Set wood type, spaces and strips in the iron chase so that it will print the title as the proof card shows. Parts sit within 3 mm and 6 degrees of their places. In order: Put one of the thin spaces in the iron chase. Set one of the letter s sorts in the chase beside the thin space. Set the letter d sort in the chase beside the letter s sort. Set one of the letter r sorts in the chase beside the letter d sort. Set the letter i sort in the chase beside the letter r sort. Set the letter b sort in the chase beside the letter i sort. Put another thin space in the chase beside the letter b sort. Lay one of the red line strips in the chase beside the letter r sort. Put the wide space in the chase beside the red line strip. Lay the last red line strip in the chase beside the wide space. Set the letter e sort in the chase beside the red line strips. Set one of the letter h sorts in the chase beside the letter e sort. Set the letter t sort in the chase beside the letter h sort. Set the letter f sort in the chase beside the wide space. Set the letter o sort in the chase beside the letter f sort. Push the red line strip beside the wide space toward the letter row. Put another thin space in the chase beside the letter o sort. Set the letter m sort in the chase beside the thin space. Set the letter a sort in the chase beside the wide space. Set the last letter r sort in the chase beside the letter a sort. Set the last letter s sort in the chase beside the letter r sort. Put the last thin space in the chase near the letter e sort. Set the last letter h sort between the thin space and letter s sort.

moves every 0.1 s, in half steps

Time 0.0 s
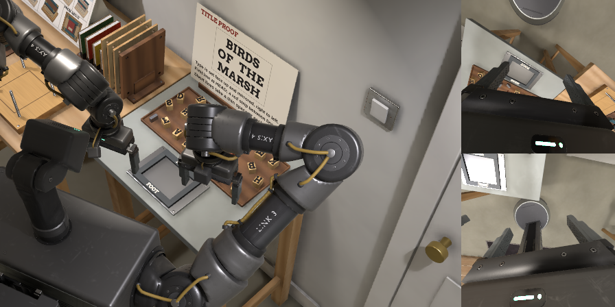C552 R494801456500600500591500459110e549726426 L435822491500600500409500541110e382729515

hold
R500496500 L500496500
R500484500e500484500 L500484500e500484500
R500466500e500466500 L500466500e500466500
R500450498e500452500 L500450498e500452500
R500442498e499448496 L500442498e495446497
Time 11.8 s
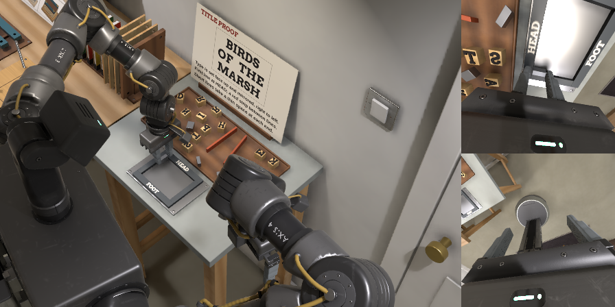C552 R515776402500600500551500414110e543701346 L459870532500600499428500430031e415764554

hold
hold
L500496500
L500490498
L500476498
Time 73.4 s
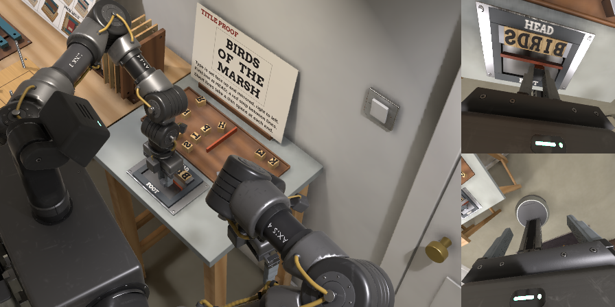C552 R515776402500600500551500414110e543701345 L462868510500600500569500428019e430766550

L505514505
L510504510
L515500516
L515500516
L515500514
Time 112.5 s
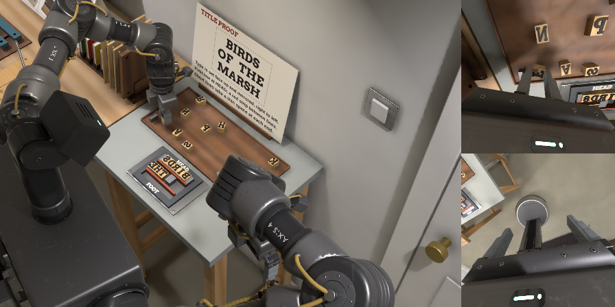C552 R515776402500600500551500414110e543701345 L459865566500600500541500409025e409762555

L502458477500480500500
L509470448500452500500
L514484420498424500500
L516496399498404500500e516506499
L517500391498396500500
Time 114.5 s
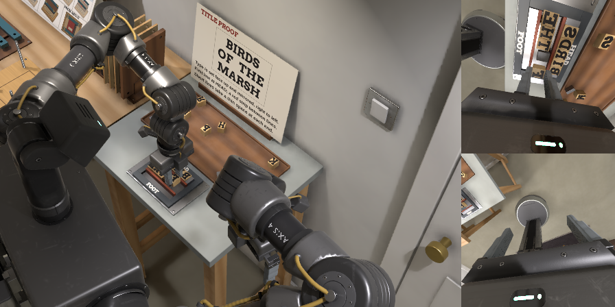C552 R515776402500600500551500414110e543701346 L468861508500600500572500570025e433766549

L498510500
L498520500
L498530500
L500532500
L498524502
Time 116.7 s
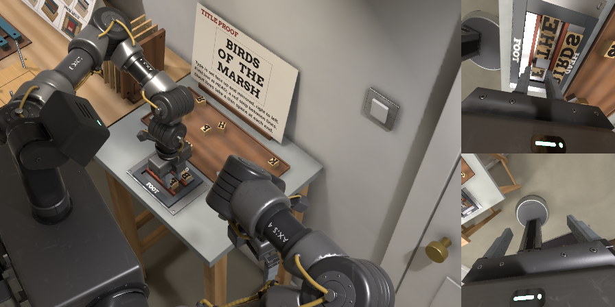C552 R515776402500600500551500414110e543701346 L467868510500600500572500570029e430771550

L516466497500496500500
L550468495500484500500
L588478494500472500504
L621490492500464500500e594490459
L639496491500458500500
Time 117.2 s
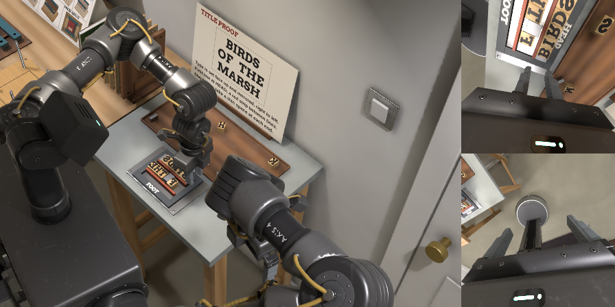C552 R515776402500600500551500414110e543701346 L486862509500600500557500582029e441767545

L638500489500458500500
L630502491500460500500
L596506493500470500500
L560512495502480500500
L526512499
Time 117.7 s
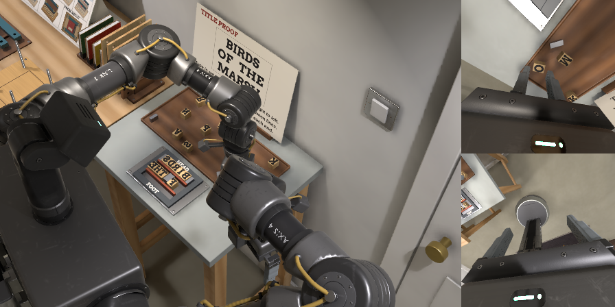C552 R515776402500600500551500414110e543701346 L509863507499600500534501594033e461769532

L508508501
L500502502500500498500
hold
hold
hold
L498510500
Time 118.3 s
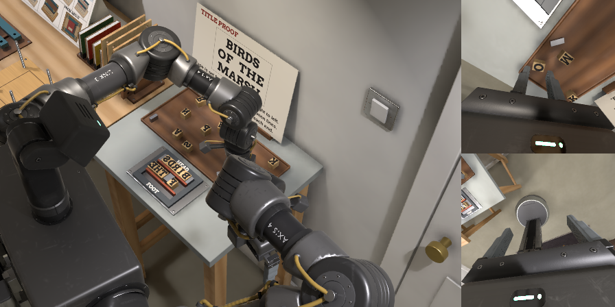C552 R515776402500600500551500414110e543701345 L510864507500600500533500594033e462769532

L498518502
L498524502
L500522500
L500518500
L500510500
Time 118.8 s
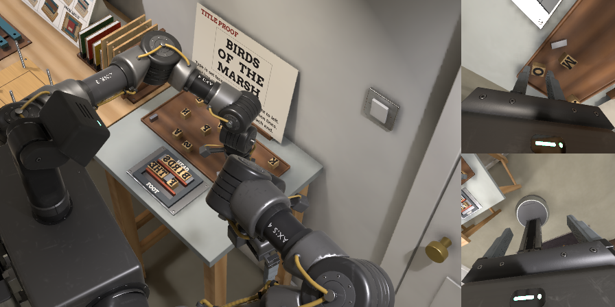C552 R515776402500600500551500414110e543701345 L510869507500600500533500595033e462773531

hold
L500502498
L500502498500502500467
hold
hold
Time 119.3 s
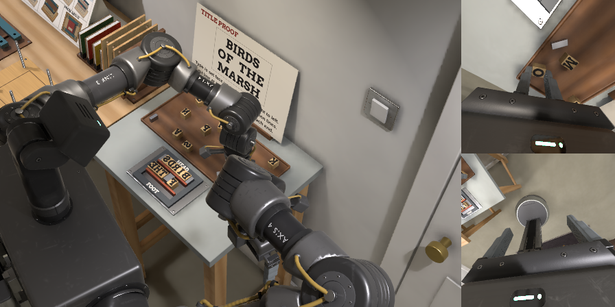C552 R515776402500600500551500414110e543701345 L510869507500600500534500594025e462773531

hold
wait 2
L500496500
L500490500
L500476500
L498464500
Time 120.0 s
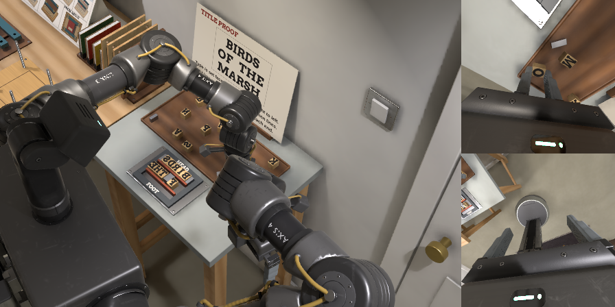C552 R515776402500600500551500414110e543701345 L510868507500600500534500594025e462772531

L490456502500502500500e494468511
L478458500500506500500e487466517
L445470498500518500500
L412484496500530500500
L387494496500538500500
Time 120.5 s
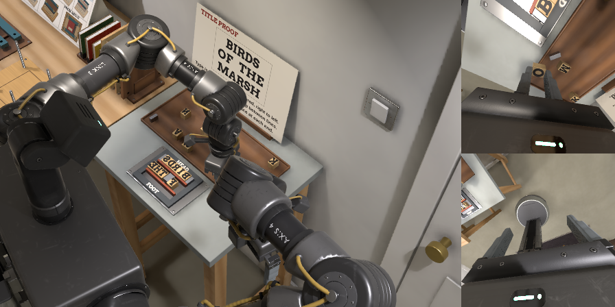C552 R515776402500600500551500414110e543701346 L498859506501600501547499588025e455766538

L377498496500542500500
L379500493498540502500
L389504494498538502500e433498534
L420508494500528502500
L455512496500516500500
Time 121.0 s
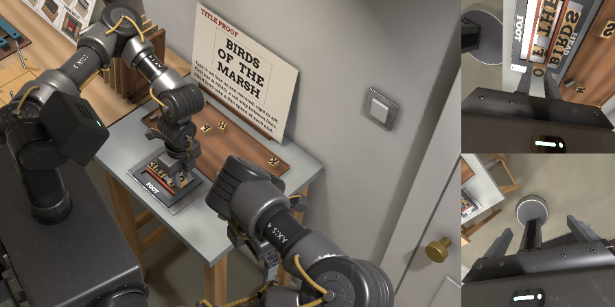C552 R515776402500600500551500414110e543701345 L473860505501600500571499571025e438766547

L481510497
L494508501
hold
hold
L500500498
hold
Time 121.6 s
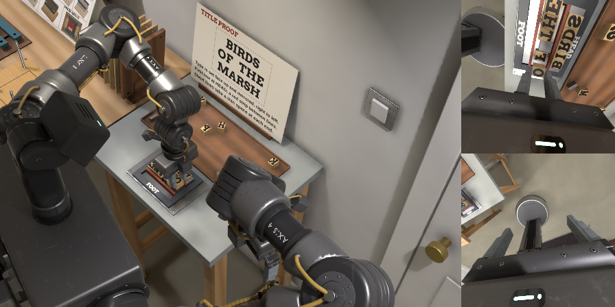C552 R515776402500600500551500414110e543701345 L471861505501600500571500570025e436767548

hold
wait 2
L500504500
L500510500500502502500
L500512500
L500512500
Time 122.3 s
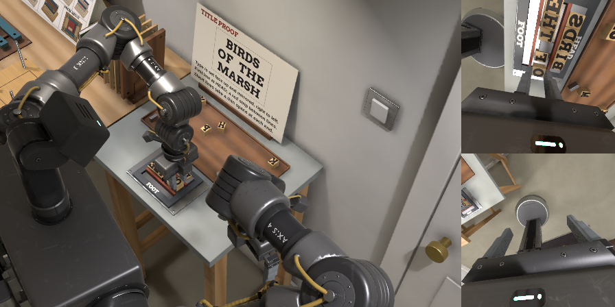C552 R515776402500600500551500414110e543701345 L471863505500600500572500569025e437768547

L500512500
L498512500
L496508503
L495506505
L497506505
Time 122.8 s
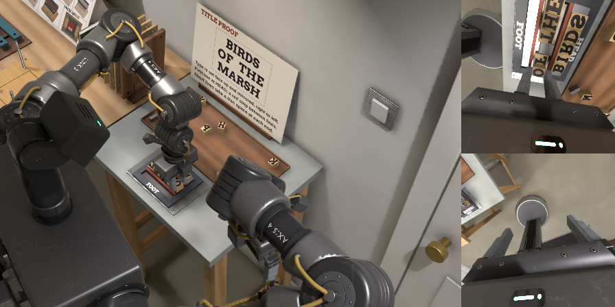C552 R515776402500600500551500414110e543701345 L471865506500600500572500569025e436770547

L498506502
L500508500
L500512500
L500512500
L500510500
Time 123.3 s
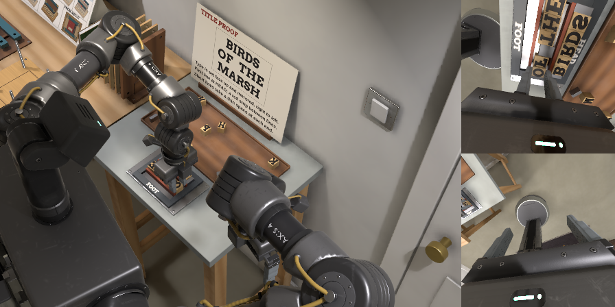C552 R515776402500600500551500414110e543701345 L471868506500600500572500569025e436771547

hold
hold
hold
L500500500500500500510
L500500500500500500504
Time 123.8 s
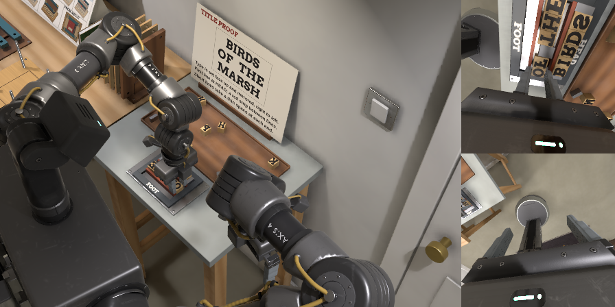C552 R515776402500600500551500414110e543701345 L471868506500600500572500569034e436772547

hold
L500498500
L500492500
L500482500
L492476499
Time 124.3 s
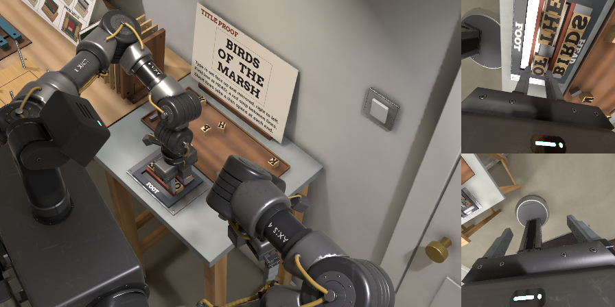C552 R515776402500600500551500414110e543701345 L471866506500600500572500569029e436771547

L469482497
L445492498500500500513
L420500498
L416502499e442500519
L433506498
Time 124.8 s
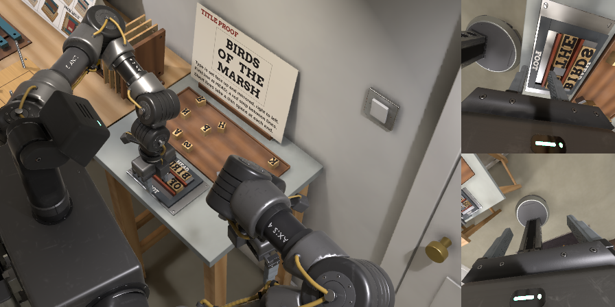C552 R515775402500600500551500414110e543701345 L455865505500600500572500569042e426770551

L461508497
L482508499
L496510499
L500520500
L500530500
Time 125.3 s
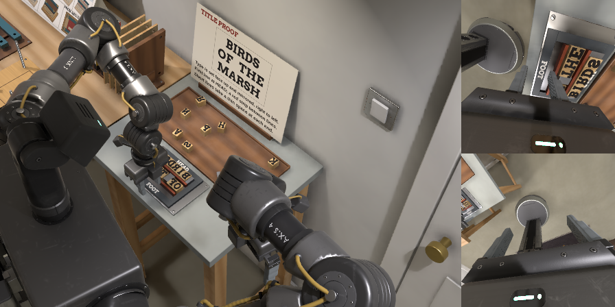C552 R515776402500600500551500414110e543701346 L452868505500600500572500569042e423772551

L498530500
L500522502
L507512507
L512506510
L514502512
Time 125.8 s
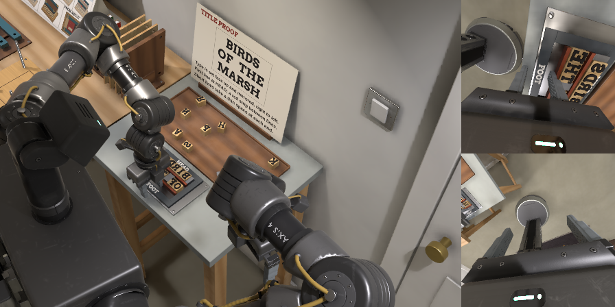C552 R515776402500600500551500414110e543701346 L453873506500600500572500569042e422775551

L512500510
L508498509
hold
hold
L502500502
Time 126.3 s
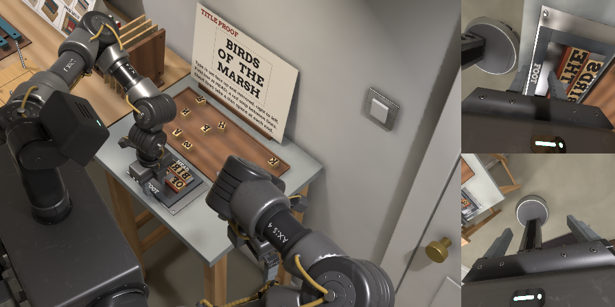C552 R515776402500600500551500414110e543701346 L454872508500600500572500569041e422775551

hold
hold
L498500498
L495498495
L495496495
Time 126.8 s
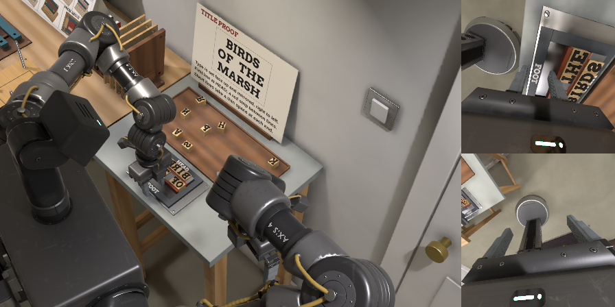C552 R515776402500600500551500414110e543701346 L454872507500600500572500569042e422775551

L497490496
L500474498
L502460500
L513454502500504500500
L530456507500512500475
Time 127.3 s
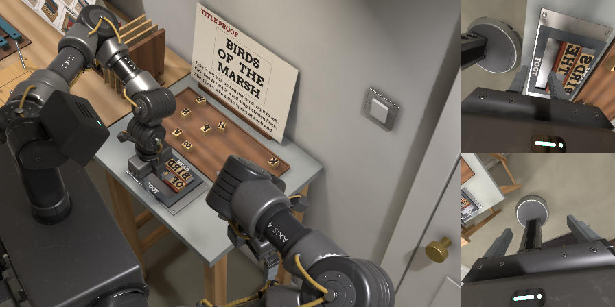C552 R515776402500600500551500414110e543701346 L455864507500600500573500568042e422771552

L566470515500528500500e543466492
L604486522500540500500
L627496526500548500500
L633498527500552500500
L633500527500554500500
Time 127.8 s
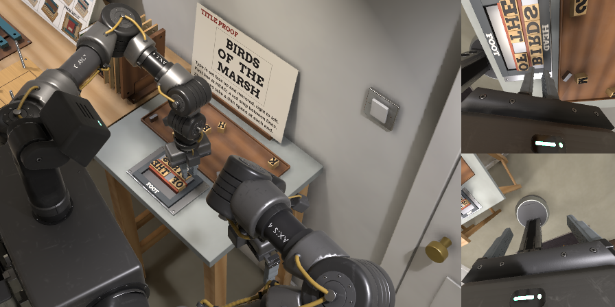C552 R515776402500600500551500414110e543701346 L482862513500600500593500537017e437766547

L625502526500550500500
L591506520502536500500e563494466
L557512512502522498500e540498476
L523512506502510498500
hold
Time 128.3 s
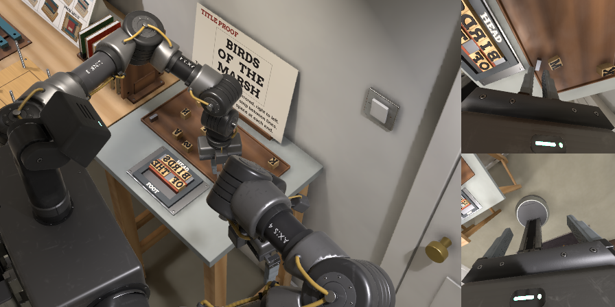C552 R515775402500600500551500414110e543701345 L499863516500600500599500514017e451765540

L498504500
hold
hold
hold
L498508502
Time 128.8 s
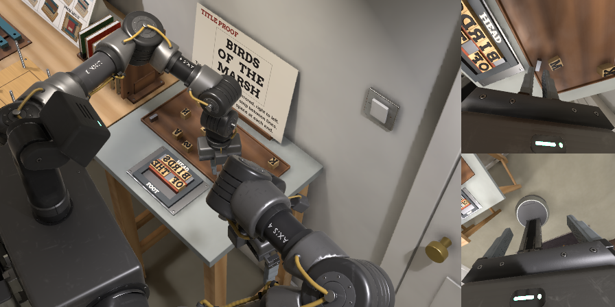C552 R515776402500600500551500414110e543701345 L499864516500600500599500514017e451765540

L496518503500502500500
L496530503
L500534502
L500528500
L500518498
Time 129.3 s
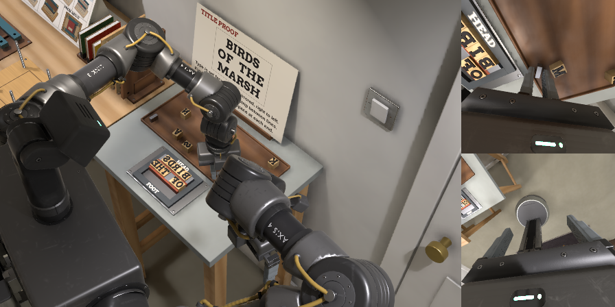C552 R515776402500600500551500414110e543701345 L498871517500600500599500513017e451770539

hold
hold
hold
L500500502500500500483
hold
L500500500
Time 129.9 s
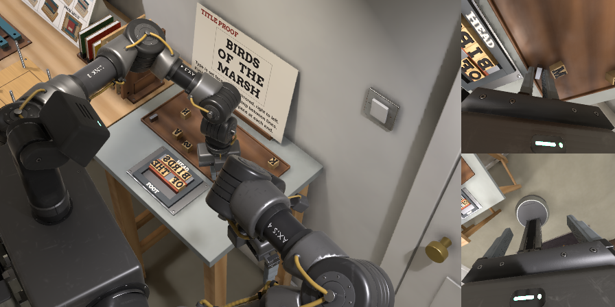C552 R515776402500600500551500414110e543701345 L498871517500600500599500513015e452770539

hold
hold
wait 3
L500496500
L500492500
L500478500
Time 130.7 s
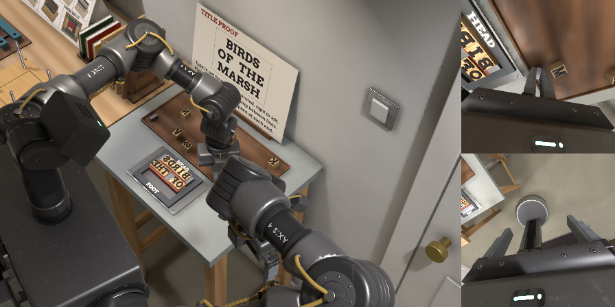C552 R515776402500600500551500414110e543701345 L498871517500600500599500513009e451770539

L498464500
L495454497500504500500
L486456490500512500500
L457468477500536500500
L428482464498560500500
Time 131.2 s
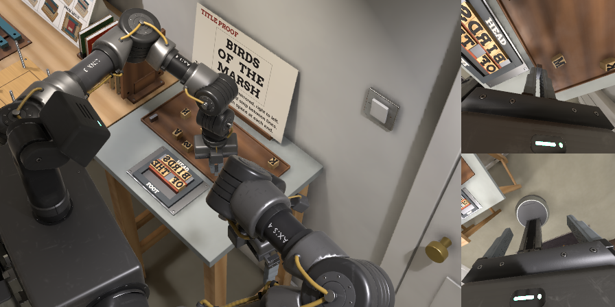C552 R515776402500600500551500414110e543701345 L497862516501600501600499508009e448764542

L404494452498578502500e465482521
L395498450500584502500
L397502447500584500500
L404504450498578500500
L433508465498556502500
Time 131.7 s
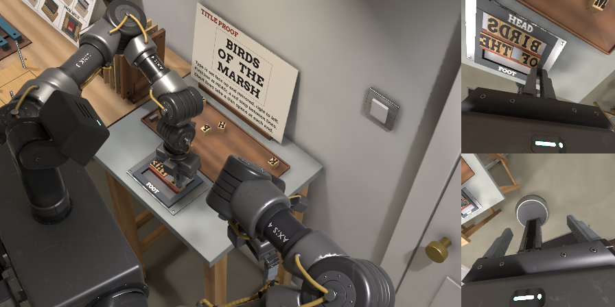C552 R515776402500600500551500414110e543701346 L471861503501600500579500439009e440763547

L462512480500532502500
L484512491500514500500
L495506497500504500500
L500502500
hold
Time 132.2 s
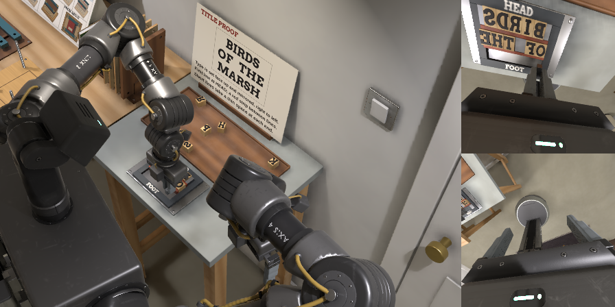C552 R515776402500600500551500414110e543701346 L466863500500600500569500428009e439765547

hold
L500502500
L500506500
L500510500
L500512502
L500512502
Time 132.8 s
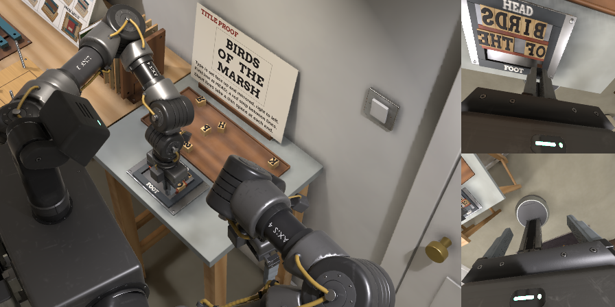C552 R515776402500600500551500414110e543701346 L466865500500600500569500428009e439766547

L500512502
L502510502
L505508503
L505506503
L505506503
